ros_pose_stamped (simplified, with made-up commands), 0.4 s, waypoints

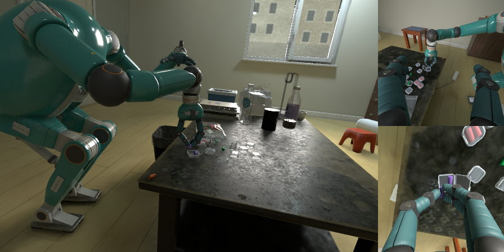R 584 -158 55, 6 1 -100, 97 22 6, 3, tips 0 -10 145, 12 10 146, -12 10 146. L 502 149 326, 4 -97 -24, -100 -5 4, 126, tips 0 75 145, 12 -74 147, -12 -74 147. Camera 577 -879 337, 0 96 -29, 100 2 7
right_pose: {position: {x: 0.5844, y: -0.1583, z: 0.0555}, orientation: {x: 0.623, y: 0.782, z: 0.022, w: 0.021}}
right_gripper: {position: 0.0028}
right_thumb: {thumb_x: 0.0000, thumb_y: -0.0096, thumb_z: 0.1449}
right_index: {index_x: 0.0115, index_y: 0.0102, index_z: 0.1459}
right_middle: {middle_x: -0.0115, middle_y: 0.0103, middle_z: 0.1462}
left_pose: {position: {x: 0.5018, y: 0.1488, z: 0.3255}, orientation: {x: 0.579, y: -0.533, z: 0.435, w: 0.437}}
left_gripper: {position: 0.1261}
left_thumb: {thumb_x: 0.0000, thumb_y: 0.0752, thumb_z: 0.1454}
left_index: {index_x: 0.0115, index_y: -0.0741, index_z: 0.1465}
left_middle: {middle_x: -0.0115, middle_y: -0.0741, middle_z: 0.1465}

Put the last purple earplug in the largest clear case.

right_pose: {position: {x: 0.5845, y: -0.1555, z: 0.0553}, orientation: {x: 0.619, y: 0.785, z: 0.024, w: 0.019}}
right_gripper: {position: 0.0008}
right_thumb: {thumb_x: 0.0000, thumb_y: -0.0094, thumb_z: 0.1447}
right_index: {index_x: 0.0115, index_y: 0.0094, index_z: 0.1459}
right_middle: {middle_x: -0.0115, middle_y: 0.0092, middle_z: 0.1459}
